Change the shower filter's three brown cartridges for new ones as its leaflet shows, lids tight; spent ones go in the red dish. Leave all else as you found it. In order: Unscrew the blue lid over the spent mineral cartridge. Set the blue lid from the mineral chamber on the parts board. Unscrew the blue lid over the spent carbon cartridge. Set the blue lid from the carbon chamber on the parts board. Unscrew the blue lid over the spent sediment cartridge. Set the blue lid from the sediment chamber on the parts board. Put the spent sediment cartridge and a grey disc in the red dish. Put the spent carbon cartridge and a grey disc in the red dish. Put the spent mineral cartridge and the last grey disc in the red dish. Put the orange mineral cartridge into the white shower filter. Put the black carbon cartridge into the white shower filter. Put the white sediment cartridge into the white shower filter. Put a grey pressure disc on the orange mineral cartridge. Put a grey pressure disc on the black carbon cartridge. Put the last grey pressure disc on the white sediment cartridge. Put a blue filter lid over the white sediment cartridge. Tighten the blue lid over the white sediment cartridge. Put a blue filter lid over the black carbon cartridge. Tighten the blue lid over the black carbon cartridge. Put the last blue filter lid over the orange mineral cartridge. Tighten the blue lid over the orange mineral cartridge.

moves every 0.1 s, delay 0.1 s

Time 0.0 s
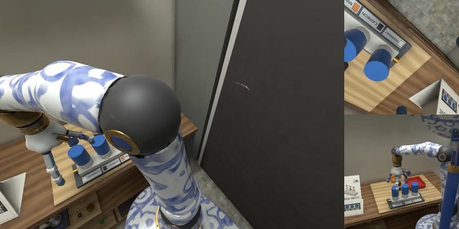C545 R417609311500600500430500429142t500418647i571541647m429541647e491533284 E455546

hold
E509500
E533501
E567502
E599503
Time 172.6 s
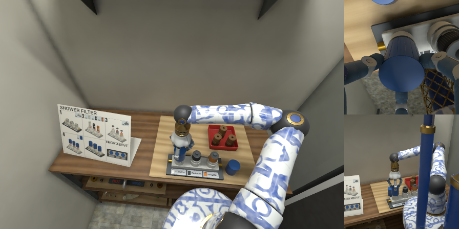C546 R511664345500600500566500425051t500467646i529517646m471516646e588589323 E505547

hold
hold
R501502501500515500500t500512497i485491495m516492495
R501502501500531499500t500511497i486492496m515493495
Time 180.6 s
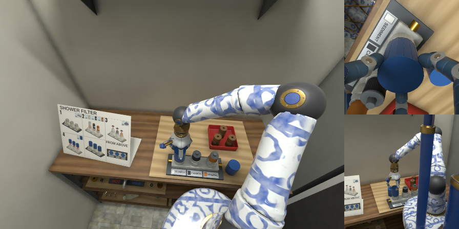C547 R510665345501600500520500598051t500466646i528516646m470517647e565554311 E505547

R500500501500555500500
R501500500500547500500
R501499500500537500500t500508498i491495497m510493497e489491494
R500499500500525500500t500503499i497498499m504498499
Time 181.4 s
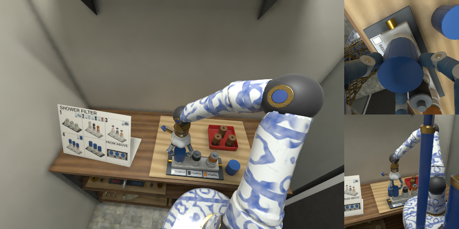C547 R511665345500600500587500549055t500464647i529517647m468518647e557548307 E504547

R500491499500470500500t500495500i506503500m496502500e513503499
R501491499500456500500t500495500i506503500m496503500e519507502
R501494500500447501500e522511505
R500497500500443501500e522515509
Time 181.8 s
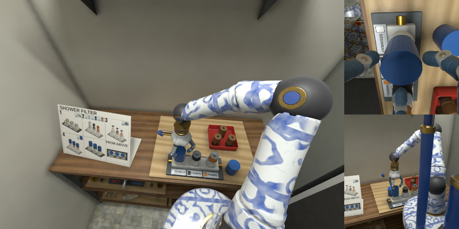C547 R511661345500600500551500586065t500459647i534520647m465520647e562550306 E505547

R499499500501443500500
R500500500501443500500i501501500e520519511
R500500499500442500500
R500500500500442500500e519523512
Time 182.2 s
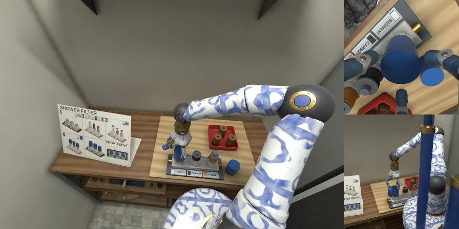C547 R511661345500600500467500594067t500458647i536521647m464521647e571556310 E504547

R500501500500443500500
R500501500500443500500e515522511
R500500500500443500500
R500500500501442500500e512522509
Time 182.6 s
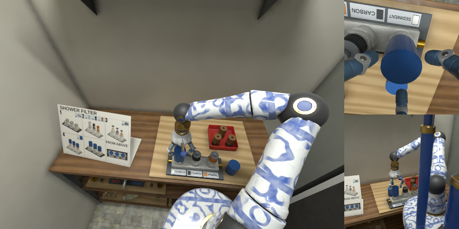C547 R511661345500600500406500535068t500458647i536521647m464521647e579566315 E505547

R500500500501442500500
R500500499500443500500e509521508
R500500499500443500500
R500500500501443500500e507520507
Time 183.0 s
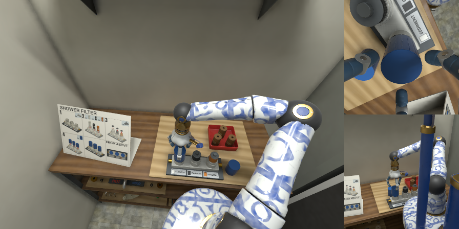C547 R511661345500600500413500450068t500458647i536521647m464521647e584575319 E505547

R500500500501442500500
R500500500500442500500e505520507
R500501500501442500500
R500504500501443500500e504519506
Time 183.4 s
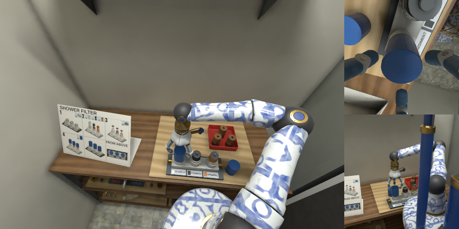C547 R511661345500600500494500400068t500458647i536521647m464521647e587586322 E505547

R500506499500444500500t500503500i498498500m503498500e504520506
R500508500500452500500t500505500i496497500m505497500e502517505
R500507500501463500500t500505500e501513504
R500504499501479500500t500505500i496498500m505497500
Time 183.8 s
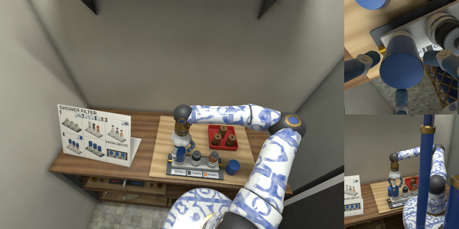C547 R511664345500600500557500418061t500461647i534519647m467519647e588592324 E505547

R500501499500493500500t500505500i496498500m505497500
R500500500t500502500i496498500m505497500
Ri499500500m502499500
R500500500500503500500t500505498i494497498m507496497
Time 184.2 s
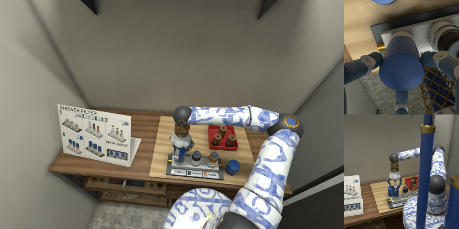C547 R511664345500600500566500425055t500464647i531518647m470518648e589594325 E505547

R500500500500515500500t500509498i490494497m511493496
R500500500500530500500t500511497i487492496m514492495
R500500500500543500500i487493496e497490498
R500500500500552500500m512491495
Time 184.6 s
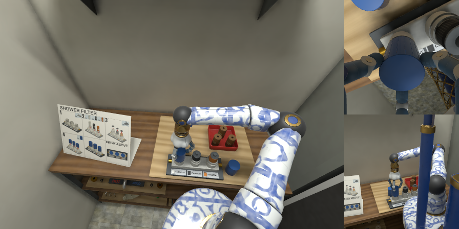C547 R511665345500600500540500408053t500465647i531517646m471518647e588592324 E505547

R500500500499556500500e497487497
R500500500499557500500
R500500501499557500500e496485496
R500500500499556500500
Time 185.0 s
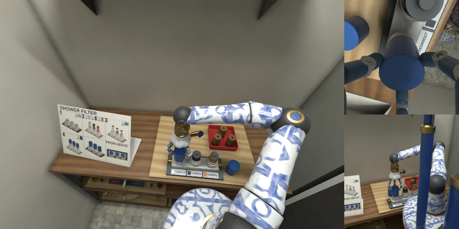C547 R510665345500600500448500415053t500465646i531517646m471517646e586584322 E505547

R500500500500556500500e495485495
R501500500500557500500
R501499500499557500500e493483495
R500500500499556500500
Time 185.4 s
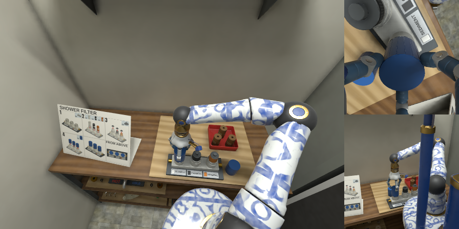C547 R511665345500600501404500473053t500466646i530517646m471517646e584578320 E505547

R500500500499556500500e491482494
R500499500500557500500e491483493
R500500500500557500500
R500500500500556500500e488481492
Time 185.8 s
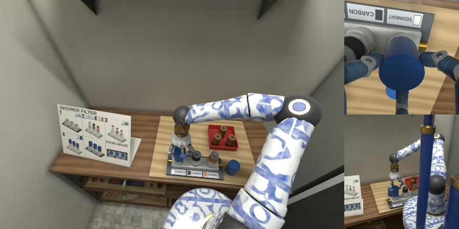C547 R511665345501600500417501556053t500465646i531517646m471517646e580570318 E505547

R500499500500556500500
R500500500500557501500i487495496m511491496e487481491
R500500500500557500500
R500499500500556500500e483482491
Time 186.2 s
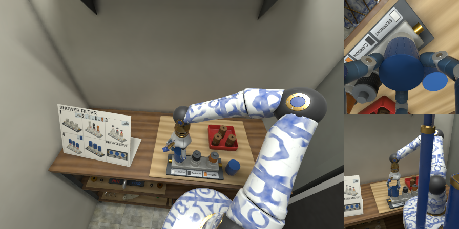C547 R511665345500600500488500599053t500465646i530517646m471517646e574562314 E504547

R500499500500556500500
R500500500500555500500e482484491
R500500500500548500500
R500499501500538500500t500508498i491495497m509493497
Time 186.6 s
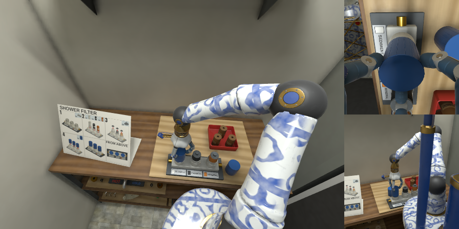C547 R511665345500600500571500570053t500465647i530517646m470517646e564553310 E504547

R500499500500525500500t500503499i497498499m503498499
R500499500500515500500t500499500i501500500m500501500
R500498500t500499500i501501500m499501500
R500497500500499500500t500498500i501501500m499500500e503500499
